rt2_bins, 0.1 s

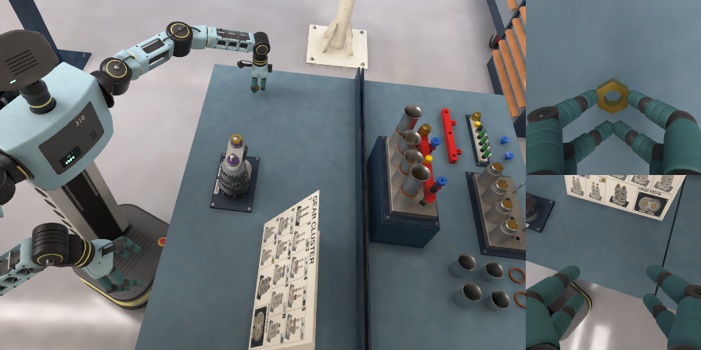R 502 -216 1165, 37 34 -86, 66 -75 -1, 70, tips 19 -43 130, 19 43 131, -19 43 131, -19 -42 131. L 332 715 912, 0 0 -100, -41 91 1, 26, tips 18 20 130, 19 -22 131, -19 -6 126, -19 7 126. Base. Camera 930 -373 2113, -25 49 -83, 87 50 3

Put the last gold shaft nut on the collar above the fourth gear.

0 128 128 128 128 128 128 95 128 128 128 128 128 128 128 128 128 128 128 128 141 119 141 128 128 149 229 128 128 128 128 128 128 128 128 128 128 128 128 128 128 128
